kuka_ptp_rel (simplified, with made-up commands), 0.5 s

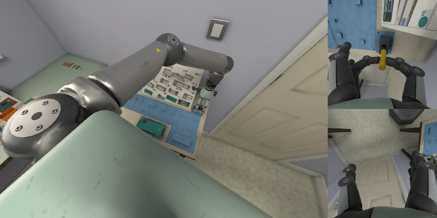R joints -2 132 14 120 -74 41 43, 396 -400 1214, 0 0 -100, 0 100 0, 126, tips 0 -75 145, 23 74 147, 0 74 147, -23 74 147. L joints 90 3 -118 57 -68 18 -23, 615 54 883, -6 -1 -100, 98 18 -6, 8, tips 0 15 128, 23 -77 146, 0 -11 130, -23 -78 144. Torso joints 791. Base. Head 33 58. Camera 113 35 1502, 44 29 -85, 55 -84 0

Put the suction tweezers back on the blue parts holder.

L: PTP_REL {A1 -0.05, A2 0.40, A3 0.11, A4 0.62, A5 0.09, A6 -0.34, A7 0.19}
L: GRIP(0.0)
